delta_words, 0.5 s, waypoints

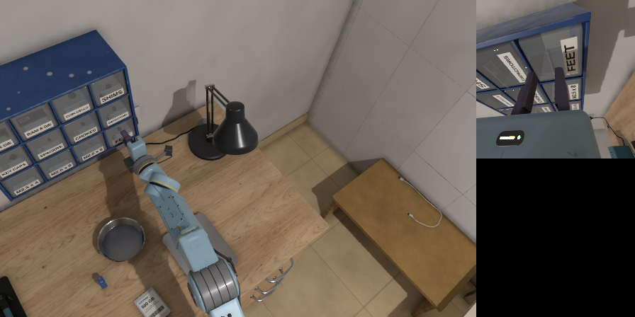R -226 984 656, -62 1 79, 1 100 -1, 30. Camera 2016, 9 84 53, 99 -11 0

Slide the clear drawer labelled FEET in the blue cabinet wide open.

R left 12 up 3 away 15 tipaway 0 close 30
